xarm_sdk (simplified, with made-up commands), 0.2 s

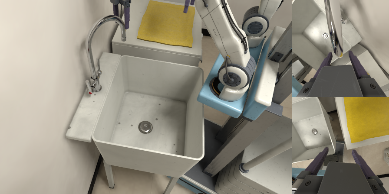R 592 -146 1162, 0 0 -100, 0 -100 0, 80. L 789 152 1157, -1 0 -100, 96 -27 -1, 55. Camera 342 811 1671, 25 -55 -79, -87 -48 6
right.set_servo_cartesian([591.7, -145.5, 1161.7, 180.0, 0.0, 0.0])
right.set_gripper_position(850)
left.set_servo_cartesian([789.3, 152.2, 1157.2, -179.6, 0.1, 74.3])
left.set_gripper_position(580)

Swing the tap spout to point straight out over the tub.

right.set_servo_cartesian([591.5, -145.6, 1161.7, 180.0, 0.0, 0.0])
left.set_servo_cartesian([791.1, 158.4, 1152.8, -180.1, 0.3, 75.1])
